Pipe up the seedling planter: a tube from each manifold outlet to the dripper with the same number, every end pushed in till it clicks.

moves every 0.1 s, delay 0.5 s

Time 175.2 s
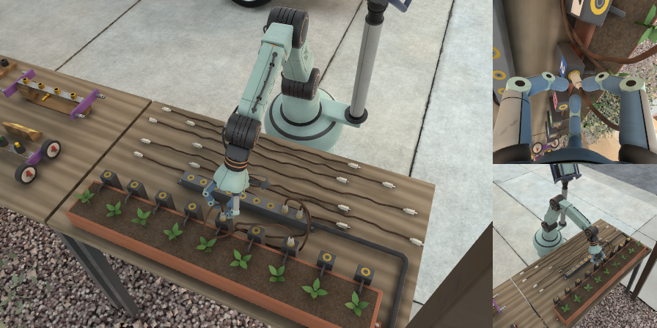C549 R478731405476593471441462429022t500481633i517510633m483510633e525653501

R519487549
R519496551
R518501548
R516502542
R513503535
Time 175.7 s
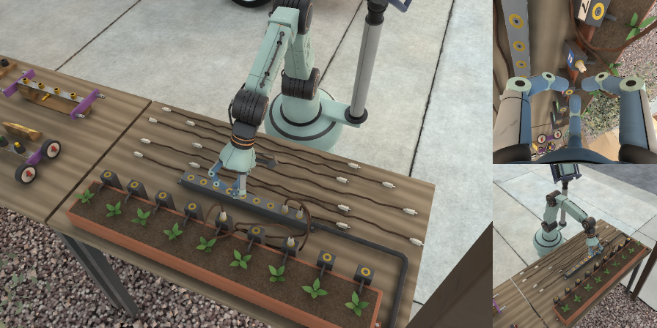C549 R484717414476592471441462429022t500481633i517510633m483510633e529648510

R510503529
R507502521
R505501515
R503501507
R501500502
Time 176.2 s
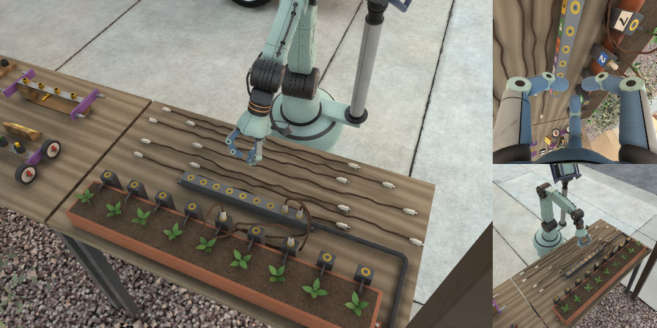C549 R494715439475592470441461429022t500481633i517510633m483510633e538641536

hold
hold
B496500500
B483499500
B469497501
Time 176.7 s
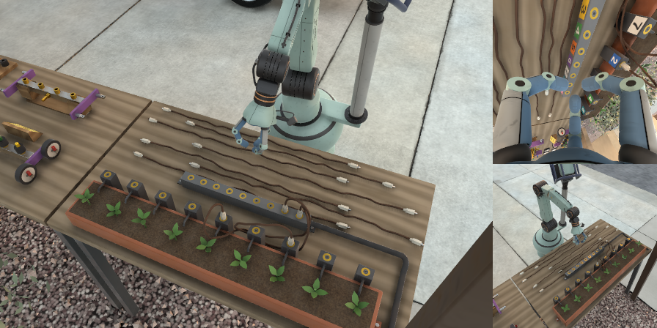C549 R498716447476592471441462429022t500481633i517510633m483510633e542640546

B461496501
B463497501
B476498500
hold
hold
hold
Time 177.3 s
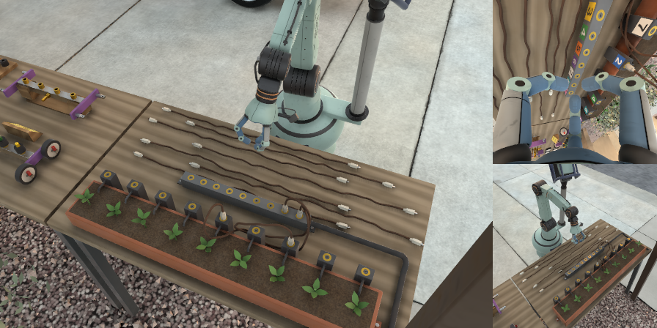C549 R500716453476593471441462429022t500481633i517510633m483510633e544640552

hold
hold
hold
hold
hold
